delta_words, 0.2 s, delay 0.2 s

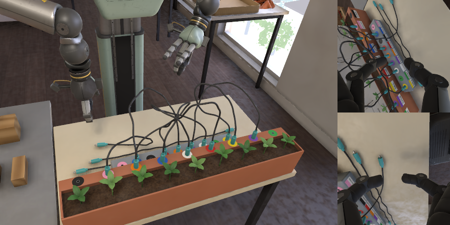R -223 594 681, 7 100 1, -19 1 98, 29, tips 0 -26 129, 23 102 129, 0 20 131, -23 100 131. L 62 462 779, -36 78 -51, 30 62 73, 30, tips 0 28 145, 23 -102 129, 0 -20 146, -23 -103 129. Base. Camera 711, 4 64 77, 100 -7 0

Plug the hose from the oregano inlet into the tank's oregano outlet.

R right 10 down 43 near 2 tipnear 1 ccw 3 tipleft 4 close 6t500504500i500500500m500498500r500502498 L up 1 tipaway 0 close 3t500497499i500499500m500498500r500500499 B500500500
